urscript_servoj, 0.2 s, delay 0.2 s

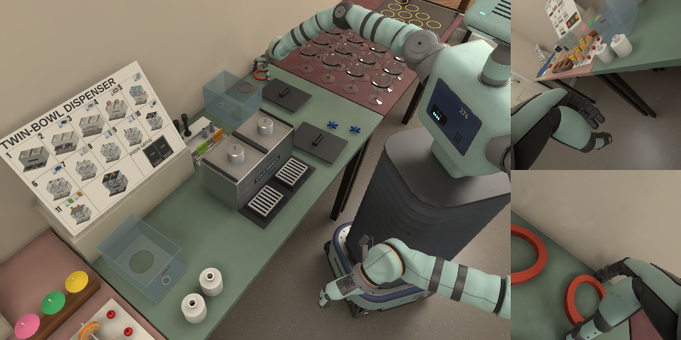R joints 60 83 -105 57 85 -33 91, 424 -727 812, 0 0 -100, 38 -93 0, 81, tips 13 -9 103, 20 86 105, 5 88 105. L joints 63 77 -67 107 69 -65 81, 542 319 924, 0 1 -100, -100 -9 0, 15, tips 13 -25 105, 18 -53 105, 4 -53 105. Torso joints 256. Base. Camera 806 558 1807, -17 -60 -78, -97 26 1
servoj([1.0438, 1.4477, -1.8273, 0.9880, 1.4773, -0.5740, 1.5858]) # right
rq_move(0) # right
set_thumb([0.013, -0.009, 0.103]) # right
set_index([0.020, 0.086, 0.105]) # right
set_middle([0.005, 0.088, 0.105]) # right
servoj([1.1008, 1.3492, -1.1708, 1.8649, 1.2043, -1.1327, 1.4138]) # left
rq_move(206) # left
set_thumb([0.013, -0.025, 0.105]) # left
set_index([0.018, -0.053, 0.105]) # left
set_middle([0.004, -0.053, 0.105]) # left
set_torso([0.256])
set_base([0.000, 0.000, 0.0000])

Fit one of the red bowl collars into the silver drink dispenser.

servoj([1.0425, 1.4470, -1.8277, 0.9885, 1.4768, -0.5730, 1.5869]) # right
rq_move(35) # right
set_thumb([0.013, 0.000, 0.104]) # right
set_index([0.020, 0.079, 0.105]) # right
set_middle([0.005, 0.079, 0.105]) # right
rq_move(207) # left
set_base([0.000, 0.000, 0.0004])
